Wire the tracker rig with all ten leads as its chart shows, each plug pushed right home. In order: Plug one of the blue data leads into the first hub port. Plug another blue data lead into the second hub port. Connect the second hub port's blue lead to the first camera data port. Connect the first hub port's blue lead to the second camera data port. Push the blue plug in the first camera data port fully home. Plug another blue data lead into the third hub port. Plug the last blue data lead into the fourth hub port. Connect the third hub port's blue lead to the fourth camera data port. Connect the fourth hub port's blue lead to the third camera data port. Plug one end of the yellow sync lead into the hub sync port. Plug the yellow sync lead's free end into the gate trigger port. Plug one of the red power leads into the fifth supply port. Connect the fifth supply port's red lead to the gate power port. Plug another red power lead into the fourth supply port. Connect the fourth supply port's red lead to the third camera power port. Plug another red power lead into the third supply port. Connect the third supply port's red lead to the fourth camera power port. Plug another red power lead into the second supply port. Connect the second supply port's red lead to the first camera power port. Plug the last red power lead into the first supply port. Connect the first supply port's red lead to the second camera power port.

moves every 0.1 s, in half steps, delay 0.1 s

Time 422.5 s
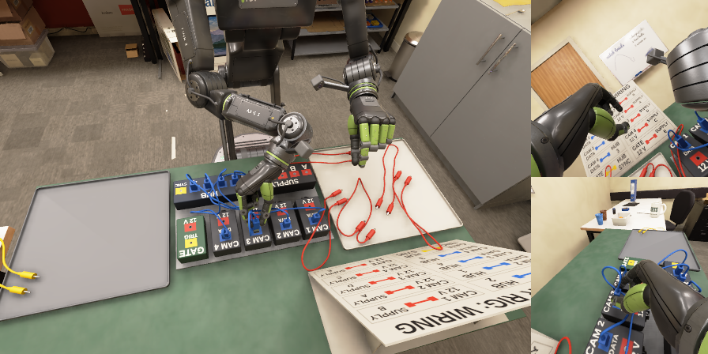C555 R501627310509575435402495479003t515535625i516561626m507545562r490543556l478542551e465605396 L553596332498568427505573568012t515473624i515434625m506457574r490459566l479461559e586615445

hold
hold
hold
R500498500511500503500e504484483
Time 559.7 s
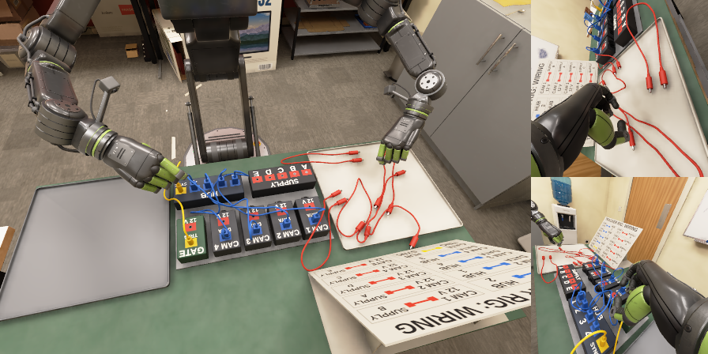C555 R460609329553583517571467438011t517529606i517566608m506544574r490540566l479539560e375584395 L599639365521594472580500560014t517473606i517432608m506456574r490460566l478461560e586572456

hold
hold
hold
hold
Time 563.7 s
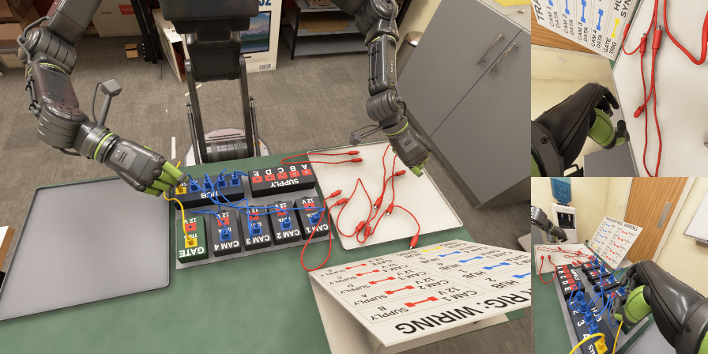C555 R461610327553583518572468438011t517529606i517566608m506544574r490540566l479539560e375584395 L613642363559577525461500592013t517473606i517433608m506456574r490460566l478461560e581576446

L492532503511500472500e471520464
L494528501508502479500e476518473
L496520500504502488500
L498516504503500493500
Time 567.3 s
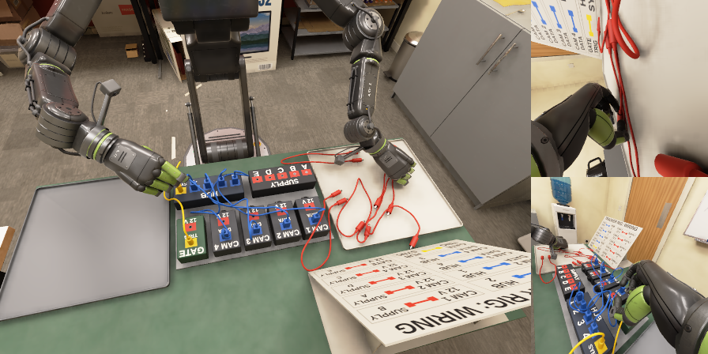C555 R460609327553583518572468438011t517529606i517566608m506544574r490540566l479539560e375584394 L612651364571564530462499592007t517471606i519441607m506456574r490460566l479461559e574582439

Lt502485494i502512493m500500497r500500497
Lt502486495i501510495m500500497r500500497l501500497
Lt502486494i502511495m500500497r500500497
L503498501m500500497r500500497l500500498
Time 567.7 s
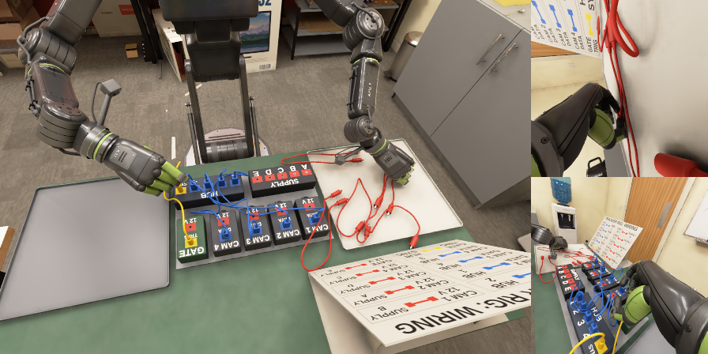C555 R460609327553583518572468438011t517529606i517566608m506544574r490540566l479539560e375584394 L612651364571564530462500592002t517467607i519444607m506456570r490460562l479461556e574582440

L504492502t502486493i502512494m500500497r500500497l500500498
L502484503t503485492i503513493m500500497l500500498
L501472502m500500497r500499497l500499498
L498464501
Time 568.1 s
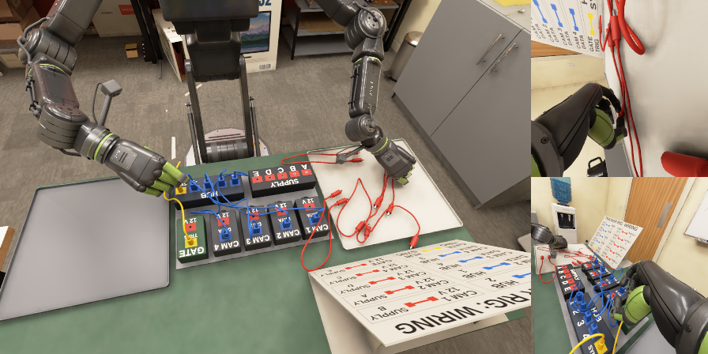C555 R461610327553583518572468438011t517529606i517566608m506544574r490540566l479539560e375584394 L613650364571564530462500592002t517467607i519444608m506456567r490460559l479461554e575582440

L498464501t502485491i503513492m500500497l500499498
L499474503m500499498r500499498
L498484501
hold
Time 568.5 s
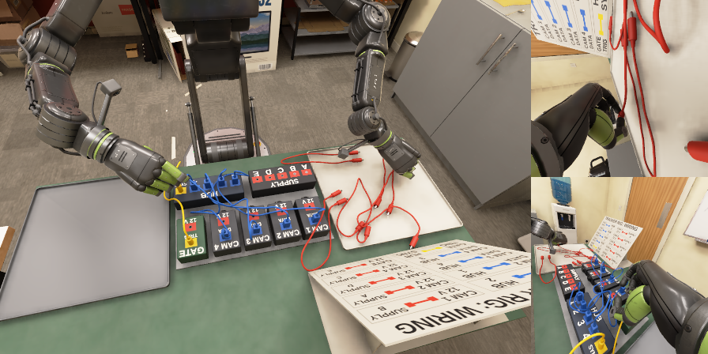C555 R461609327553583518572468438011t517529606i517566608m506544574r490540566l479539560e375584395 L613644364571564530462500592002t517467607i519444608m506456563r490459557l478459552e578579442

Lm500499499r499498499l500499499
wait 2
R501496490496504500500 L489486493498498504500
R502494477488508500500 L478474480495496510500
R506492464479512501500 L463456464492492517500
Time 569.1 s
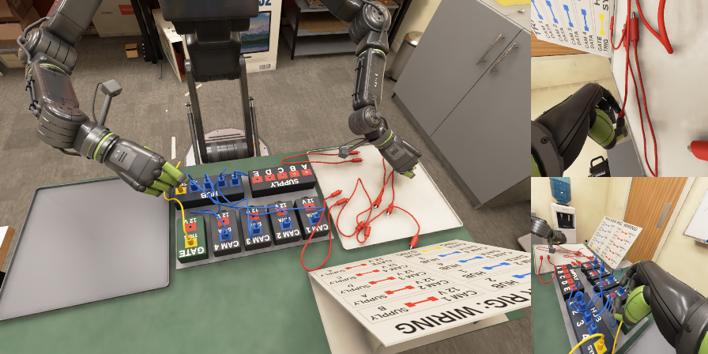C555 R461609326553583516571467438011t517529606i517566608m506544574r490540566l479539560e375584394 L612642363570565530461500592002t517467607i519444608m506455562r490457556l478458551e578578441

R507492454473518502500 L452442452489488521500
R507490463470520505500 L446436447489488523500e481476458
R503490479468520506500 L446436447487488525500e479474454
R500490493468518506500 L441442450486488523500
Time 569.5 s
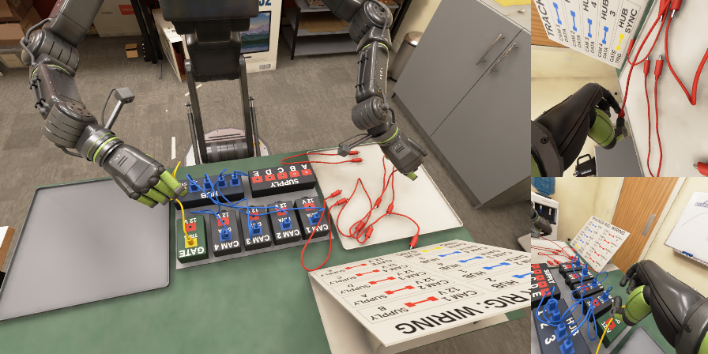C555 R463608316551585491563455437011t517529606i517566608m506544574r490540566l479539560e375584395 L601630351555578529453500588002t517467607i519444608m506455562r490457556l478458551e574573433

R499492503468518506500 L436454457485486526500
R501492506468516506500 L433470468484486527500
R503490508469514507500 L430484475481486526500
R501490513468514508500 L428494479480486524500
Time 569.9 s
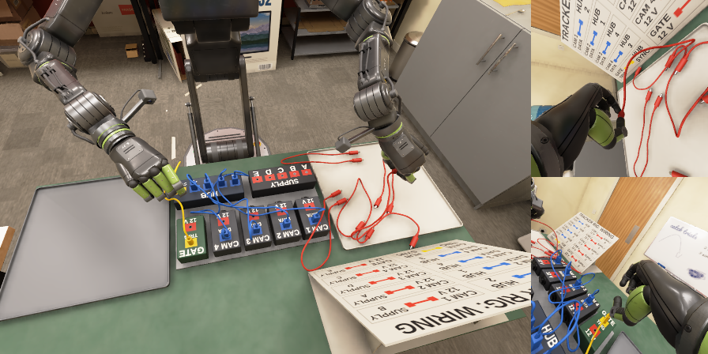C555 R463606315546582468558444441011t517529606i517566608m506544574r490540566l479539560e372586398 L588623343538589524446501584002t517467607i519444608m506455562r490457556l478458551e571572428

R500492519467516511500 L427496481480484524500
R497494525467516511500 L426496482480484524500
R496492531468516513500 L425498485478486525500e485512491
R494494536469516514500 L421498490478486525500e488514496
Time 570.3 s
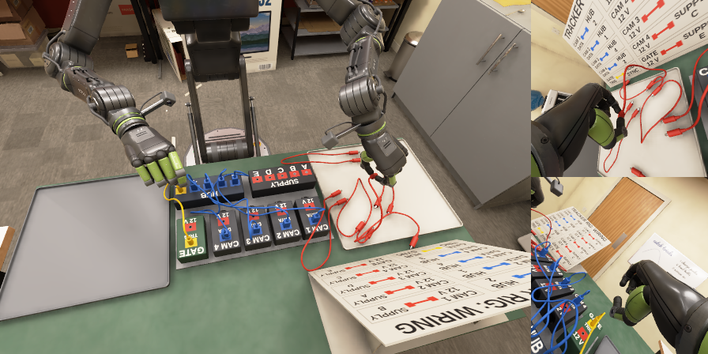C555 R462604317536574444556434449011t517529606i517566608m506544574r490540566l479539560e376599407 L571622338519597513436502577002t517467607i519444608m506455562r490457556l478458551e567575425

R494494539469514514500 L418496497479484523500e486520500
R493494542470514516500 L413498507478482521500e486528504
R494492548470514516500 L410498514475482520500e486532508
R491494562471512518500 L406500518477482519500e482536509
